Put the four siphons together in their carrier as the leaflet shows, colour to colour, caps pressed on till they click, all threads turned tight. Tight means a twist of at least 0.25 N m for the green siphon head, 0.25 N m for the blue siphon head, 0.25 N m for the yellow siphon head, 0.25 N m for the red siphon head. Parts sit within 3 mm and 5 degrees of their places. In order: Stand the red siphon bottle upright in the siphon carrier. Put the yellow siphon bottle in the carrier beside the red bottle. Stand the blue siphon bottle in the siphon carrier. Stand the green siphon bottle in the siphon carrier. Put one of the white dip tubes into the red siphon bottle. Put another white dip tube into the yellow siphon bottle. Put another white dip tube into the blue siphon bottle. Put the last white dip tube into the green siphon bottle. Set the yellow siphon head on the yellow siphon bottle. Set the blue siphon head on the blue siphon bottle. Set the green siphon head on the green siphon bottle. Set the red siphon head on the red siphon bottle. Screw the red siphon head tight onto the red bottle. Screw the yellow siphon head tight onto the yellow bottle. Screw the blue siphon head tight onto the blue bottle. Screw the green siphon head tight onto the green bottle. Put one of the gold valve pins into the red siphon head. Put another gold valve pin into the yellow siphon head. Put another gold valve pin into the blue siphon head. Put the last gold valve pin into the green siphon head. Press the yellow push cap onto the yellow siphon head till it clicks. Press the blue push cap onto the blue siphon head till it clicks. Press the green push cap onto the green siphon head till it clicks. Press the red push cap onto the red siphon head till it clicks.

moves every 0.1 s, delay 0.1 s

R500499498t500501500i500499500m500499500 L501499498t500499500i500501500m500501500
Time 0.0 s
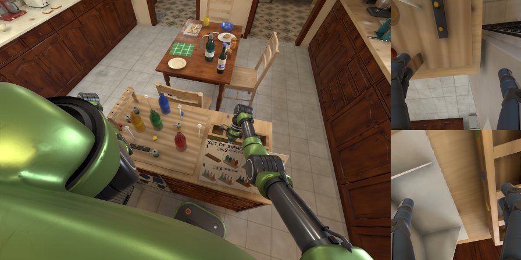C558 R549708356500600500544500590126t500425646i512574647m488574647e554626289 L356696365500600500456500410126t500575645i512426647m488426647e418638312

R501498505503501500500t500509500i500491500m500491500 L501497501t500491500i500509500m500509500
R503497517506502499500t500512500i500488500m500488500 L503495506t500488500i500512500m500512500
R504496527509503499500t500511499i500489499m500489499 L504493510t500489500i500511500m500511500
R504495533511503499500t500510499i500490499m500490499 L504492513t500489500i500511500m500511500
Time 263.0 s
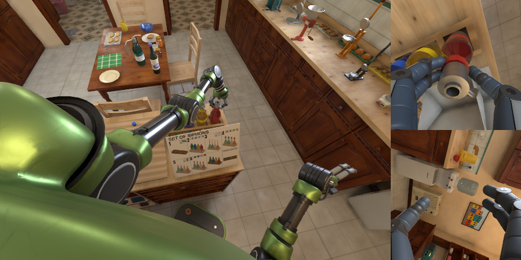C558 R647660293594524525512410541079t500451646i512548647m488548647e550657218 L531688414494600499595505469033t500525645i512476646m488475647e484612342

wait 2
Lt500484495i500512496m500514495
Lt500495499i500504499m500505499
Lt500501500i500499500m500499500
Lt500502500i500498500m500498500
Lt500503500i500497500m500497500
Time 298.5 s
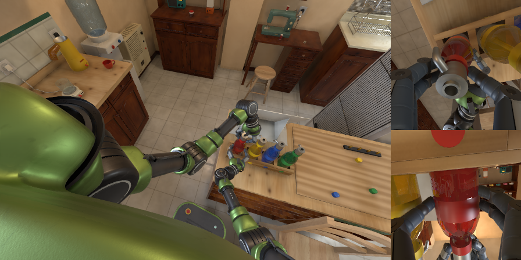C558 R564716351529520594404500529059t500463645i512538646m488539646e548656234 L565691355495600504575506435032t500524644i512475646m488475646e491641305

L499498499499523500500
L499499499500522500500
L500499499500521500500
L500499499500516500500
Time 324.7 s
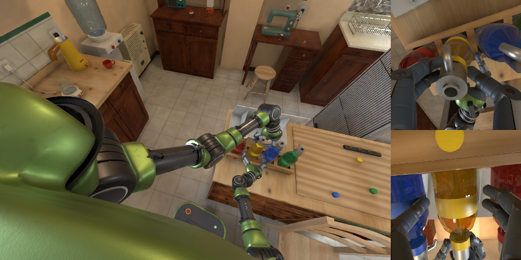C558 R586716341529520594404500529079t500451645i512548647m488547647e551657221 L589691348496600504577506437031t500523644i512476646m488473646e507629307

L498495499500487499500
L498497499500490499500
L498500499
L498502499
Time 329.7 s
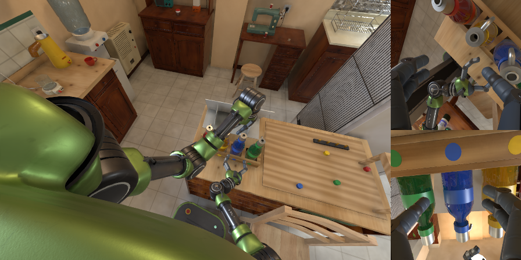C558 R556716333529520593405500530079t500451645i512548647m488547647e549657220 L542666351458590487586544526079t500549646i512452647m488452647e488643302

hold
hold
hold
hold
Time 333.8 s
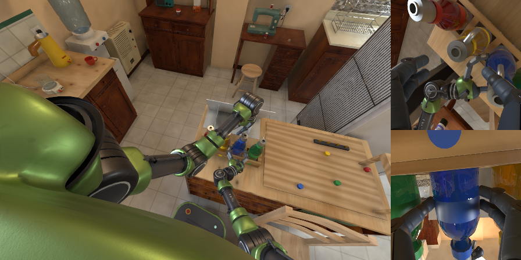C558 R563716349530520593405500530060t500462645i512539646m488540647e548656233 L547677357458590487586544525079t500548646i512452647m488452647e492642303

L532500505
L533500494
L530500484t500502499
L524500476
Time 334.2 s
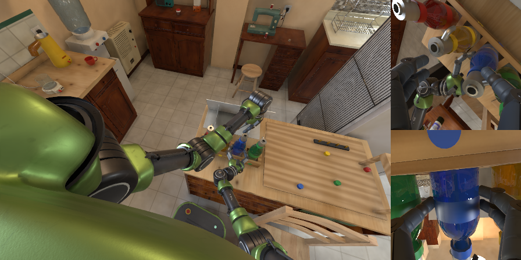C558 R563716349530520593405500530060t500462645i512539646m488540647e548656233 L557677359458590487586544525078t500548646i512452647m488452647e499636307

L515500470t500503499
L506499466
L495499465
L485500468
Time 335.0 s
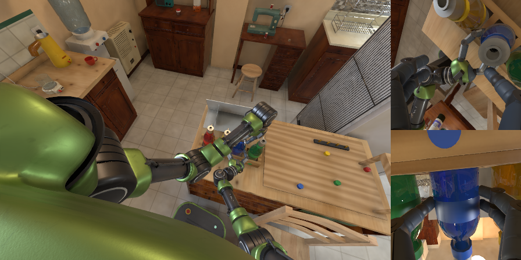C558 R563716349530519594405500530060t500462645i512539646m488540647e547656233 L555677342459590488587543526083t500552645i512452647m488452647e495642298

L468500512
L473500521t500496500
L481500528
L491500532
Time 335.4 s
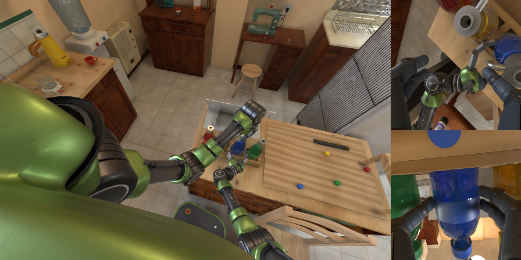C558 R563716349530520593405500530060t500462645i512539646m488540647e548656234 L546678346459590488587543525079t500549646i512452647m488452647e489645297

L502500533
L512500531
L520500525
L527499518t500501500
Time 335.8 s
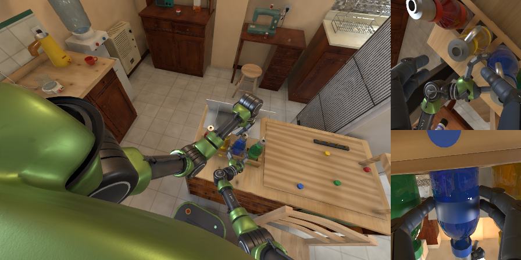C558 R563716349530520593405500530060t500462645i512539646m488540647e548656234 L546678356458590487586544525077t500547646i512452647m488452647e491642303

L531499508t500502500
L533499498t500503500
L532500487
L527500478t500504500
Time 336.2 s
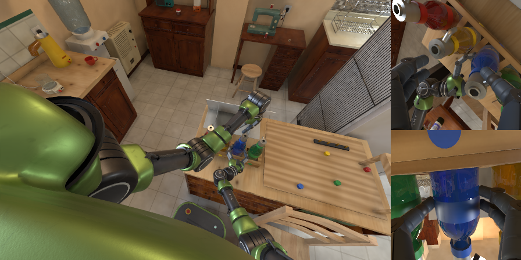C558 R563716349530520593405500530060t500462645i512539646m488540647e548656233 L556678359458590487586544525077t500547646i512452647m488452647e498636307

L519500471t500504499
L509500467
L498500465
L488500467
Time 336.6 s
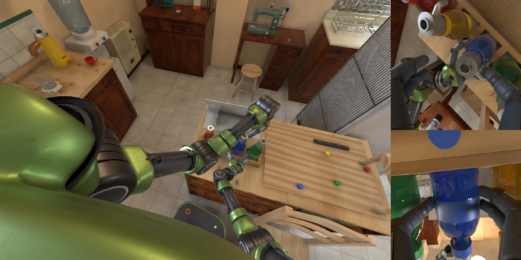C558 R562716349530520593405500530060t500462645i512539646m488540647e547656233 L562678350458590488586543526081t500551645i512452647m488452647e501636304

L479500472
L472500479t500499501
L467500488t500498501
L465500498t500497501
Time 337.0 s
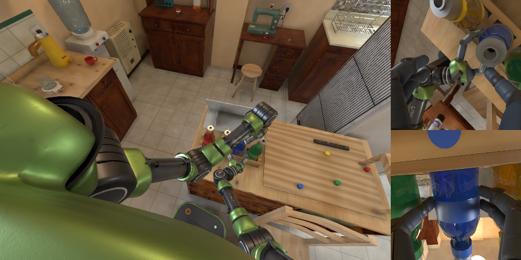C558 R562716349530519594405500530059t500462645i512539646m488540647e547656233 L556678342459590488587543526083t500552645i512452647m488452647e495642298

L467500509t500496500
L471500519t500496500
L479499526
L487500531t500497500
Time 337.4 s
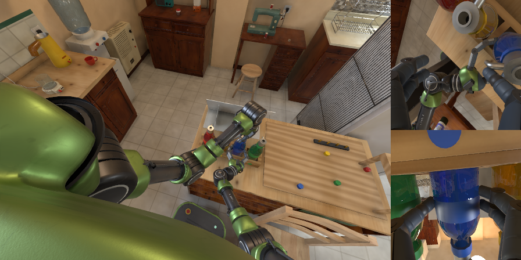C558 R563716349530520594405500530059t500462645i512539646m488540647e548656234 L546678345459590488587543526080t500549645i512452647m488452647e489645296

L498500533
L508500532
L518499528
L526499521t500501501
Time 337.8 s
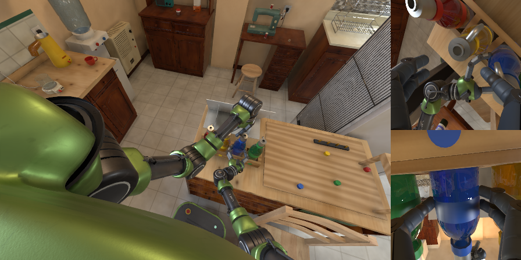C558 R563716349530520593405500530059t500462645i512539646m488540647e548656234 L546679356458590487586543525077t500546645i512452647m488452647e490643302

L530500511t500502501
L533500501t500503500
L532500490t500504500
L529500481t500505499
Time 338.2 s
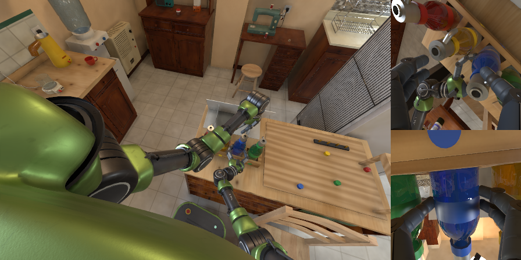C558 R563716349530520593405500530060t500462645i512539646m488540647e548656233 L555679359458590487586544525077t500546646i512452647m488452647e497637307

L522500474
L513500468
L502500466t500502500
L491500466
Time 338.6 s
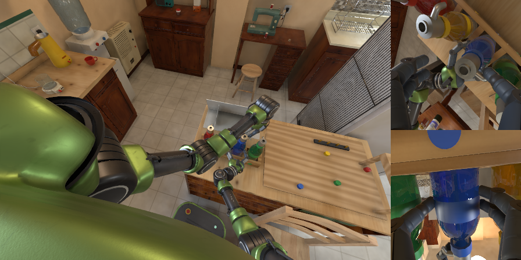C558 R563716349530520593405500530059t500462645i512539646m488540647e547656233 L562679351458590488586543526081t500551645i512452647m488452647e501635304

L482499470
L474500476t500499500
L468500485t500498500
L465500494t500497500
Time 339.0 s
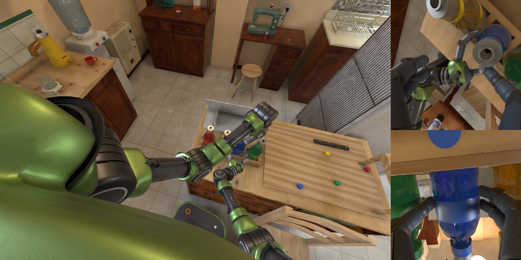C558 R562716349530519594405500530059t500462645i512539646m488540647e547656233 L557679343459590488587543526083t500552645i512452647m488452647e496641298

L466500505
L469500515t500496500
L476500523
L483500528t500497500
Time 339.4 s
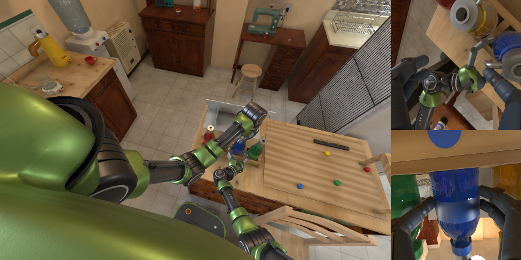C558 R563716349530520594405500530059t500462645i512539646m488540647e547656234 L547679344459590488587543526080t500550645i512452647m488452647e489646296

L492500527
L499500523
L503499517
hold
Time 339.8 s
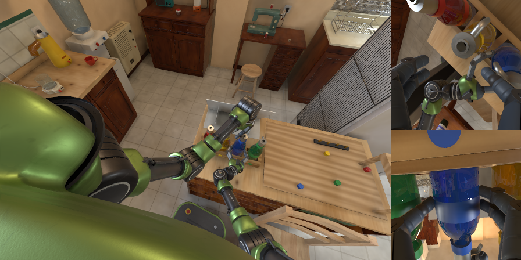C558 R563716349530520593405500530059t500462645i512539646m488540647e548656233 L544679353458590487586543525078t500547645i512452647m488452647e489644300

L501499504
Lt500501501
Lt500502501
hold
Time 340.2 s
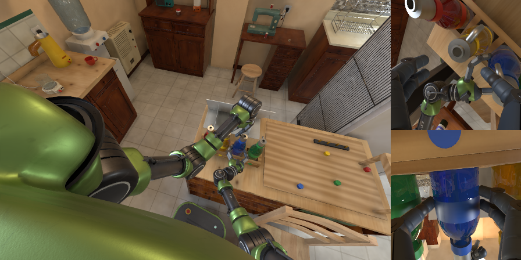C558 R563716349530520594405500530059t500462645i512539646m488540647e548656233 L545679355458590488586543525078t500547646i512452647m488452647e490643302

L500498499t500497500i500504500m500504500
L503490499t500490499i500512500m500512500
L507480499501500499500t500490499m500512500
L516477499502500493500t500500499i500501500m500501500
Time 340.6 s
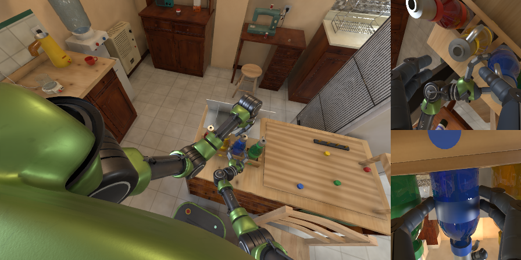C558 R563716349530520594405500530059t500462645i512539646m488540647e548656233 L545678355458590488586543526065t500542646i512459647m488459647e490643302

L525481498504500487500t500491499i500507499m500507499
L530491497505500482500t500496500i500504500m500504500
L533500497506500480500t500491499i500507499m500507499
L533508497506500479500t500481495i500516497m500516497
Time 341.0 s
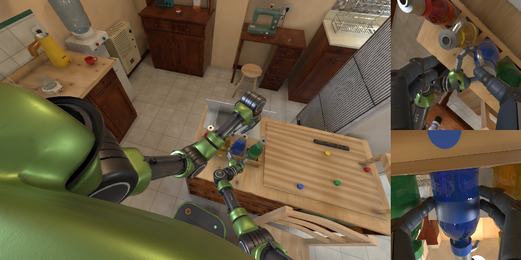C558 R563716349529520594405500530059t500462645i512539646m488540647e547656233 L553673355471595492592530527052t500535645i512465646m488466646e491642302

L532514497506500479500t500501500i500500501m500500501
L523524498504500484500i500496501m500496501
L514533498503500490500
L506536499t500504501
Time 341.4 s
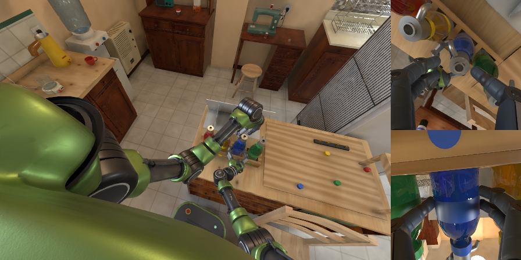C558 R563716349529520594405500530059t500462645i512539646m488540647e548656233 L563678354491600497596509528047t500533645i512468647m488468646e488645298

L502533499
L500525499
L499519499
hold
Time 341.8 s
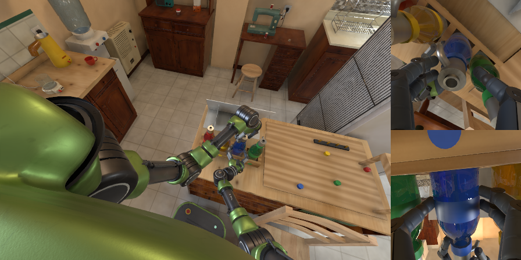C558 R563716349529520594405500530059t500462645i512539646m488540647e548656233 L565688354494600498596506528051t500535645i512467647m488467646e486647296

L499505499
hold
hold
hold
Lt500496500i500504500m500504500
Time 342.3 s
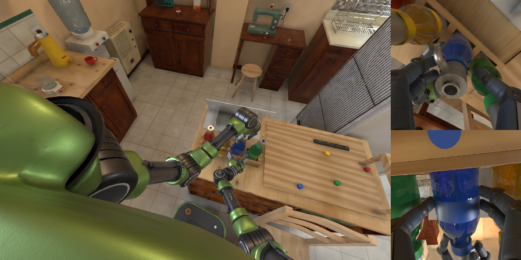C558 R563716349529520594405500530059t500462645i512539646m488540647e548656233 L565691354494600498596506528051t500535645i512467647m488467646e485647296

Lt500495500i500505500m500505500
Li500505500
Lt500495500i500505500m500505500
Lt500495500i500505500m500505500
Lt500495500i500505500m500505500
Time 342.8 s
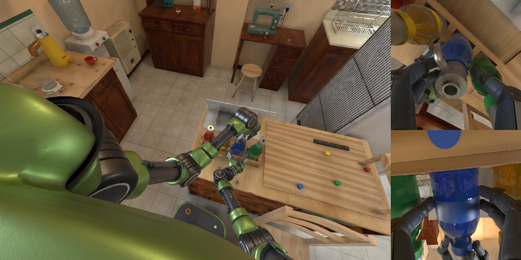C558 R563716349529520594405500530059t500462645i512539646m488540647e548656233 L565691354494600498596506528041t500530645i512472647m488471646e485647296

Lt500496500i500499500m500499500
Lt500495499i500504499m500504499
Lt500484495i500514496m500513496
Lt500475490i500523493m500522493
L499499499500501500500t500473488i500524492m500524492
L500499499500507500500t500473488i500525492m500525492
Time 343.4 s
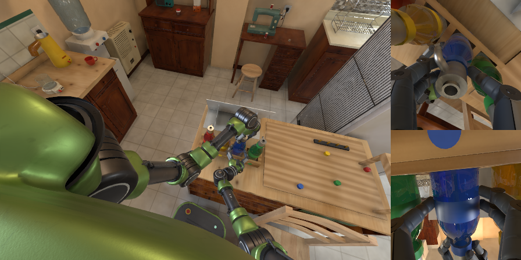C558 R563716349529520594405500530059t500462645i512539646m488540647e547656233 L565691354494600498596506528033t500524645i512474647m488474646e485647296

L500499499500514499500t500475490i500522493m500523493
L500499499500519499500t500478492i500520494m500520494
L499499498500521499500t500481493i500518495m500518495
L499499498500522500500
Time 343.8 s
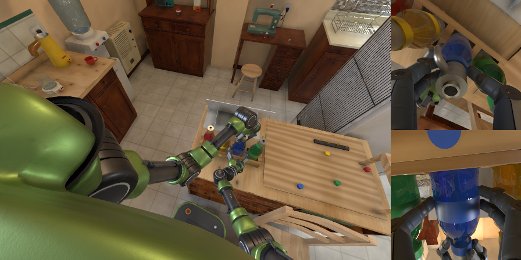C558 R563716349530520594405500530059t500462645i512539646m488540647e548656233 L565691354494600499598506517033t500524645i512475647m488474646e485647296

L500499499500522500500
L500499499500522500500t500479492i500519494m500519494
L499499499500523500500t500477491i500521493m500521494
L499499499500523500500t500474489i500523492m500523492
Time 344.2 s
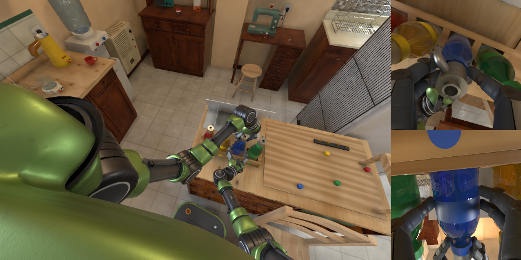C558 R563716349530520593405500530059t500462645i512539646m488540647e547656233 L565691354494600501600506493033t500524645i512475647m488474646e486646298

L499499499500523499500t500473488i500524491m500524492
L499499499500522500500
L499499499500521500500
L499499499500518500500
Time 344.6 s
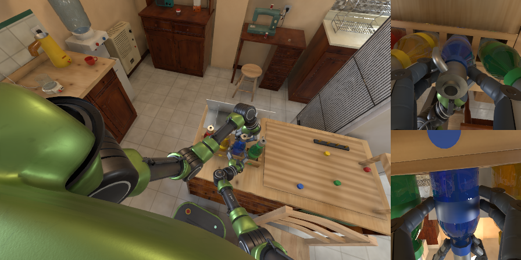C558 R563716349530520593405500530060t500462645i512539646m488540647e547656234 L565691354494600502595506468032t500524644i512475646m488475646e487645300

L499499499500514500500
R499499499500500500500 L499499499500499500500
hold
hold
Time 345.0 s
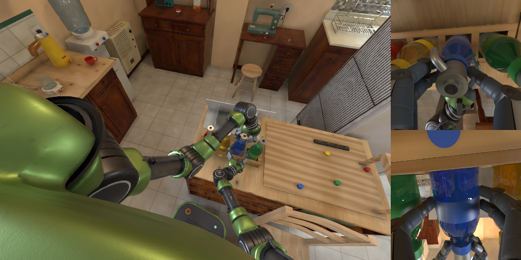C558 R563716349530520593405500531059t500462645i512539646m488540647e547656234 L564691354494600503589506455032t500524644i512475646m488476646e488644302

hold
hold
Rt500526493i500478496m500477495
Rt500511498i500491499m500490499
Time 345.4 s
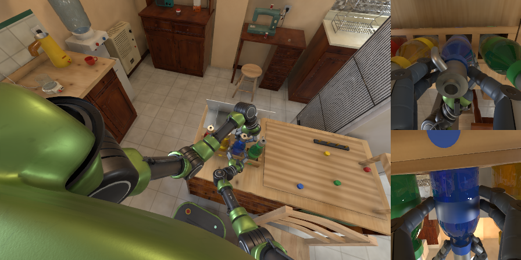C558 R563716349530520593405500531061t500461645i512539646m488540647e547656234 L564691354494600503591506459032t500524644i512475646m488475646e488644301

Rt500499500i500501500m500501500
Rt500498500i500502500m500502500
Rt500498500i500503500m500503500
Rt500497500i500504500m500504500
Rt500491500i500508500m500508500
Ri500506500m500505500
Rt500494501
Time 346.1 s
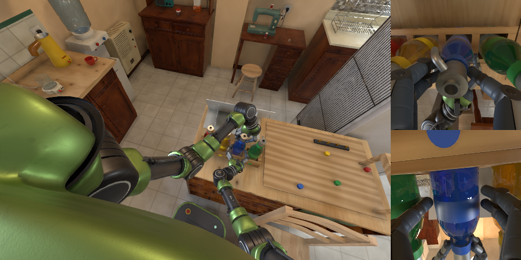C558 R563716349530520593405500531075t500454645i512546647m488547647e547656234 L564691354494600503591506459032t500524644i512475646m488475646e488644301

Rt500498501i500501500
hold
L500497499500505500500
L500495498501510500500
L500494498501516500500
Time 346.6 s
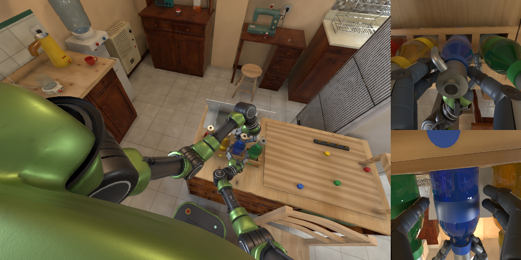C558 R563716349530520593405500531080t500451646i512548647m488548647e547656234 L564691354494600503591506458032t500524644i512475646m488475646e488644302

L500494498501519499500
L500494497501521499500
L500495497501522499500
L500496497501522500500
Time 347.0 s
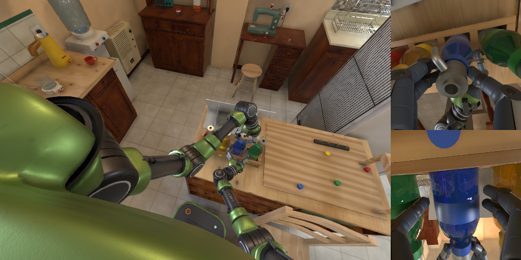C558 R562716349530520593405500531080t500451646i512548647m488548647e547656233 L564690353495600505581507442032t500524644i512475646m488475646e489643302

L499497498500522500500
Rm500501499 L499497498500520500500
L499497499500516500500
L499499498500511500500
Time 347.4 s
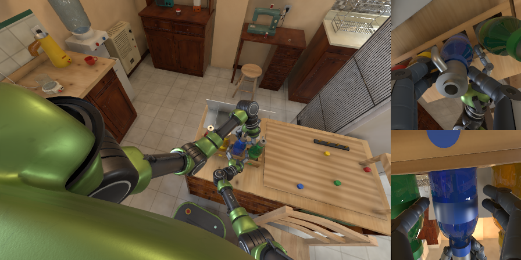C558 R562716349530520593405500531080t500451646i512548647m488548647e547656233 L565690353497600506565507424032t500524644i512475646m488475646e491641304

L499502498
hold
Rm500501500 L499500499
hold
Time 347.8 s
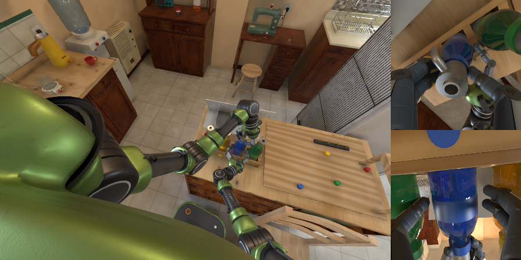C558 R562716349530520593405500531080t500451646i512548647m488548646e547656233 L565691353498600506557507418032t500524644i512475646m488475646e492640305

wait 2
Rm500501501
L499496499
L498494498
Rm500501500
hold
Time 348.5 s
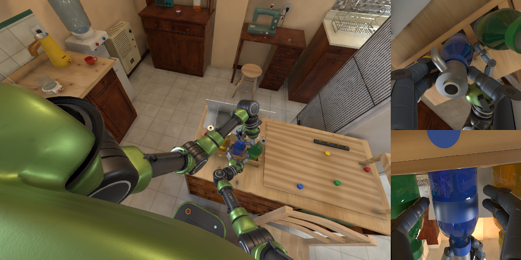C558 R562716349530520593405500531080t500451646i512548647m488548647e547656233 L564690353497600506557507418032t500524644i512475646m488475646e492640305

L498498498
L499501498
hold
hold
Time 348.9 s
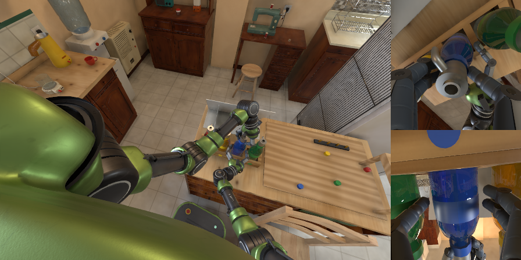C558 R562716349530520593405500531080t500451646i512548647m488548647e547656233 L564691353498600506557507418032t500524644i512475646m488475646e492640305

hold
R497500491 Lt500480493i500519494m500517494
R494500482 L499497499t500493498i500507498m500506498
R491500470m500500499 L498488499500500501500t500501500i500499500m500499500
R491499462m500499500 L499477499499500501500t500502500i500498500m500498500
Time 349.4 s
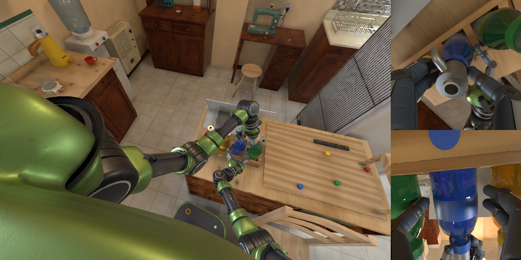C558 R562716347530520593405500531080t500451646i512548647m488549647e548657231 L564691353497600506557507418033t500525644i512474647m488475646e492640305

R504499462 L499464499t500502500i500497500m500497500
R521499466 L499457499500499501500t500504500i500496500m500495500
R537499472 L500452500501497501500t500513501i500488500m500487500
R545499478 L502451501502494502500t500521501i500481500m500480500
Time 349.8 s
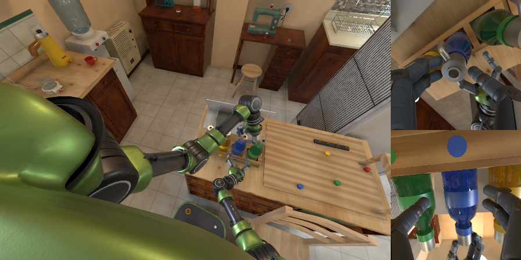C558 R563716336530520593405500531080t500451646i512548647m488548647e551657221 L564682353497600506557507418039t500528645i512471647m488472646e493639306

R548499486 L505458502503489503500
R547499493 L507468504505483505500
R537499506 L508477505506479506500
R525499517 L509482506507477507500
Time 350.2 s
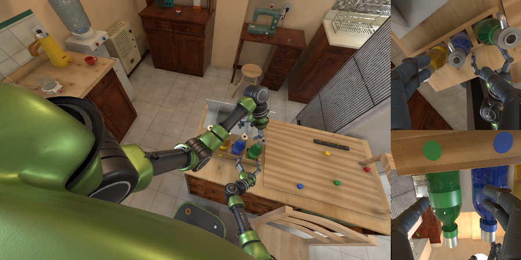C558 R577716331530520593405500530080t500451646i512548647m488548647e552657213 L565668354493599508565511425077t500547646i512454647m488453647e496637308

R514499523 L510485506507476507500t500501500
R509499522 L510488507506476508500
R506499517 L509492507505478508500
R504500512 L508498505504480507500
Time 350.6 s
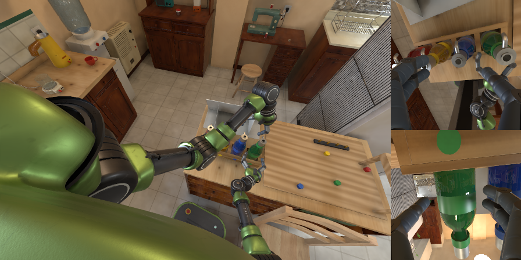C558 R584716337530519593405500531080t500451646i512548647m488548647e551657218 L568663356482598512581522446079t500549646i512453647m488452646e501634308

R502499507 L505509503503486505500
R500499503 L502518501
L500517500
L499510499501499500500
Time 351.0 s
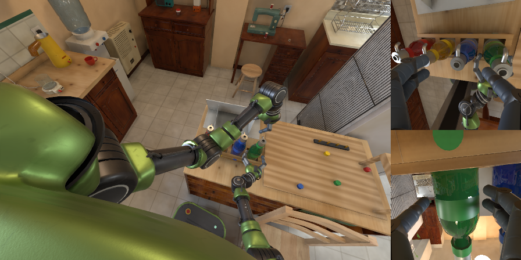C558 R585716340530520593405500531080t500451646i512548647m488548647e551657221 L571665358473596511588529462079t500549646i512453647m488452646e504631308

hold
hold
hold
Rt500504500i500496500m500496500 L499511501
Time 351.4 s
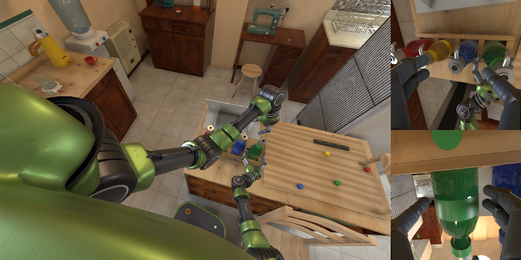C558 R586716340530520593405500531080t500451646i512548647m488548647e551657221 L571667358473595512588530463079t500549646i512453647m488452646e504632307

Ri500495500 L500522502
Rt500504500i500495500m500495500 L501529503
Rt500504500i500495500m500495500 L503528503
Rt500505500i500495500m500495500 L508521504
